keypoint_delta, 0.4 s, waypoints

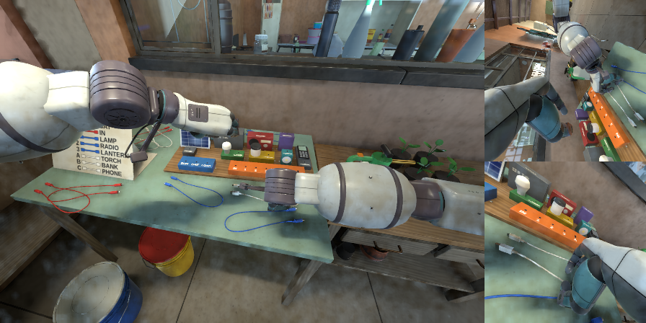R 118 556 405, 1 100 1, 34 -1 94, 9, tips 24 37 133, 26 79 135, 9 54 93. L -53 267 424, 15 69 71, -99 13 9, 11, tips 21 -36 153, 23 -80 155, 9 -55 93. Base. Camera 573, 0 66 75, 100 0 0

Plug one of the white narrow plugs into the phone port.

R499519500500501502500500502t500500499i500500500m500500500 L500500500t500500500i500499500m500500501 B500500500
